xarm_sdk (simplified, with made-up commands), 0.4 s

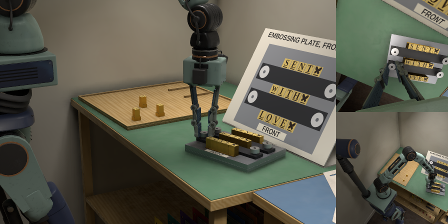R 408 -317 54, 0 1 -100, 67 -74 0, 21. Base. Camera -292 -1476 498, 44 85 -28, 89 -46 -2
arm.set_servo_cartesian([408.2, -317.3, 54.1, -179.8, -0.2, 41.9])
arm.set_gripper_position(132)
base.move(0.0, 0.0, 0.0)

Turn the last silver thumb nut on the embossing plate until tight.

arm.set_servo_cartesian([408.2, -317.3, 54.1, -180.1, 0.4, -13.1])
arm.set_gripper_position(0)
base.move(-0.1, 0.0, 0.0)
